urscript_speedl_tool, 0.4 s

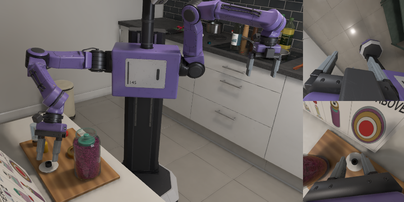R -332 626 830, -5 85 -52, -99 0 11, 46. L 475 373 1124, 0 100 0, -100 0 -1, 94. Base. Camera 687, 2 42 91, 100 -6 0

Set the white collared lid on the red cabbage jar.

speedl(in_tool([-0.019, 0.004, 0.028, 0.00, 0.00, 0.00]), a=5) # right
rq_move(131) # right
speedl(in_tool([0.000, 0.000, 0.000, 0.00, 0.00, 0.00]), a=5) # left
rq_move(0) # left
set_base([0.000, 0.000, 0.000])
